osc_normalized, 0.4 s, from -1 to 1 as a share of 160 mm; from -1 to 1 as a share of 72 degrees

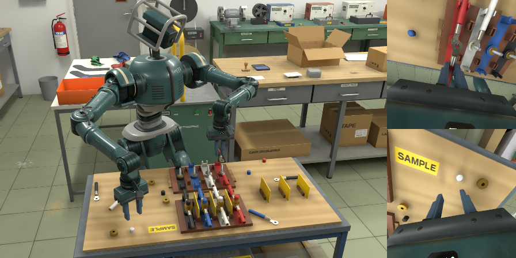R 532 -452 63, -1 0 -100, 5 -100 0, 40. L 462 23 108, 0 -2 -100, -49 -87 2, 13. Base. Camera 1486 -942 903, -70 56 -44, 63 78 0

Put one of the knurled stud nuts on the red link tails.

[0.015, -0.447, -0.071, 0.001, 0.003, 0.087, 0.27, 0.000, 0.000, 0.000, 0.000, 0.000, 0.000, 0.86, 0.000, 0.000, 0.000]
